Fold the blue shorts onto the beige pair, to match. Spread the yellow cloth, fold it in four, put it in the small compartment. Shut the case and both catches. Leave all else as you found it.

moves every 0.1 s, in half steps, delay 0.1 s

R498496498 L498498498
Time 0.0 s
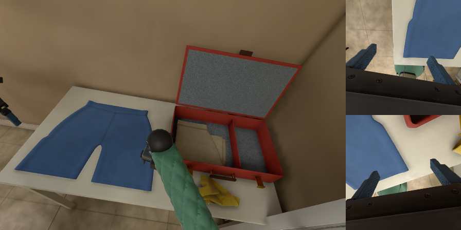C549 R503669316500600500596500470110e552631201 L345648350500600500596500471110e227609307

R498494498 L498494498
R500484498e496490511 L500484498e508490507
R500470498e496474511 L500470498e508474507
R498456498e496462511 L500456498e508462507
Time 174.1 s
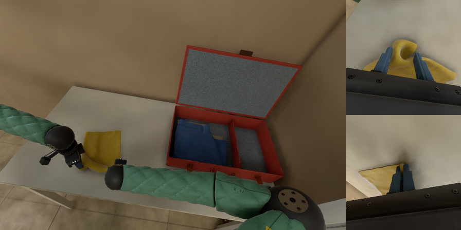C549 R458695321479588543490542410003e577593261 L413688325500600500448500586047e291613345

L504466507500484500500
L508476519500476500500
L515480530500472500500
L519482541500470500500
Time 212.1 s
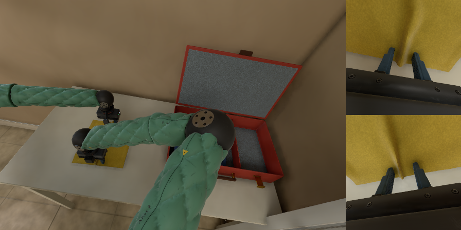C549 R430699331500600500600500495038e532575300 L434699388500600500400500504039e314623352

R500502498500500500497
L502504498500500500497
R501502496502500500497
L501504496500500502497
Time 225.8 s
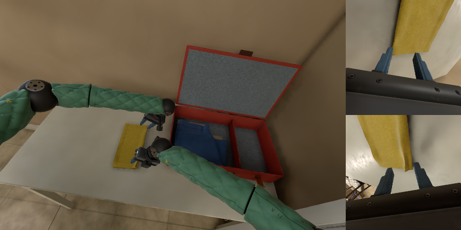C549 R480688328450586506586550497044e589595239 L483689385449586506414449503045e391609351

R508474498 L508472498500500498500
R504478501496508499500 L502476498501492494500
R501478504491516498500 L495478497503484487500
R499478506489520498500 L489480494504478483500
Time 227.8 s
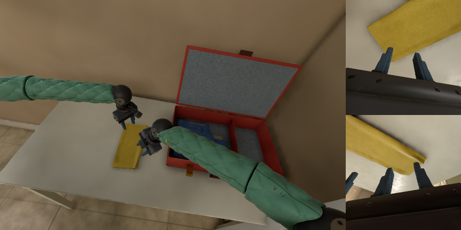C549 R483676340459591505551527418044e582579247 L462676373507600497432503427045e334615357

R495504522485530499500 L482504475493468485500
R495506524485530499500 L484504473493468485500
R493506522487528499500 L484506475493468487500
R493506522487526499500e478498538 L488508474493470487500
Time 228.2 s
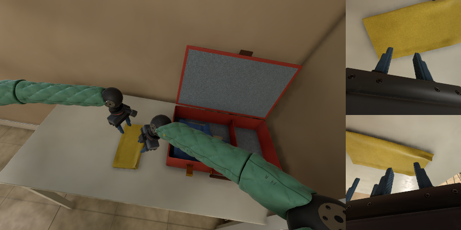C549 R482678345461592504530517406044e578577254 L459677367519598495454504411045e323621354

R493506524487526499500e474496541 L488508474493470487500
R491508523489526498500 L486508474493472487500
R491510523489526498500 L486510474493472487500
R493510522489524498500 L490510474493474487500e473524490
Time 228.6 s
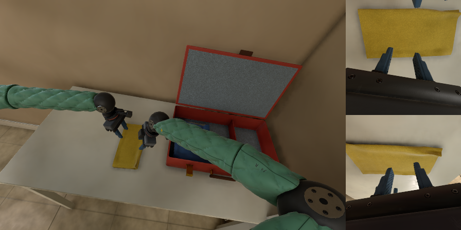C549 R481680350462592503514509401044e575575258 L457680363528596495472503404045e317625353

R492510520490522500500 L492512475494474489500
R492512520490522500500 L493512477494476489500
R494510518492518500500 L493510479496480491500
R496506511496512499500 L495506485497486495500
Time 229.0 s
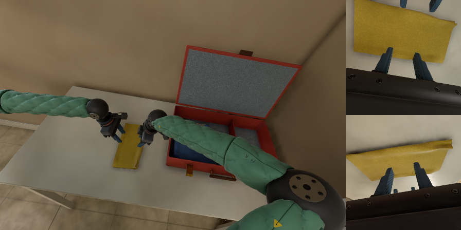C549 R479683355462593502498501400044e571575264 L456682358536593497490501400045e311629350

hold
hold
R500496498
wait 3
R500498498 L500498500
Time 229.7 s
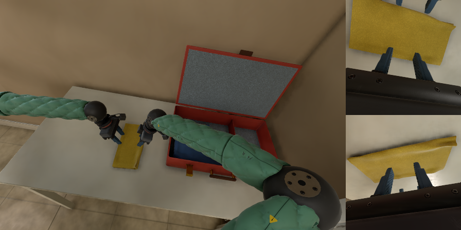C549 R479683356463593502494500400044e570575265 L455683357537593498494500400045e309630349

hold
hold
hold
R498506500500500500514 L500506498502500500513
R497516503 L500516500
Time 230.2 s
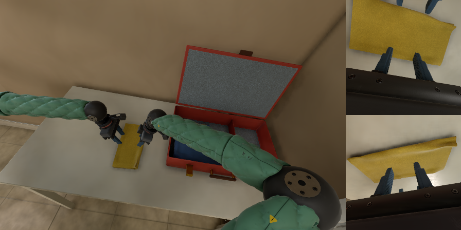C549 R479684356463593502495500400044e570575265 L455683357537593498494500400045e309630349

R495526505e487522525 L503526503
R495528505 L503530505
R495530505 L501534504
R495530505500498500500 L499534504500498500500
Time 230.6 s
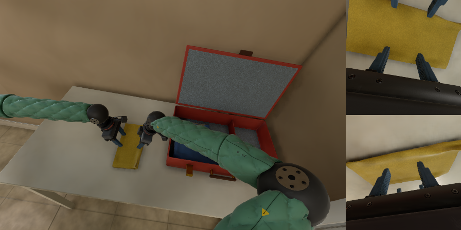C549 R479689357463593502495500400058e569577268 L456690358537593498494500400058e310633349

R495526505 L501526504
R497522503 L500522502
R498510500
L498502498
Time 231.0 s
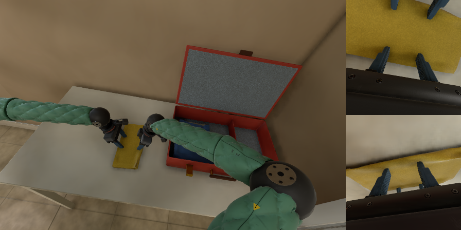C549 R478695358462593501496500400058e568581271 L456696359537593498495500400058e310636349

hold
hold
R498498498
R498500498 L502500500
R498502498 L502502500
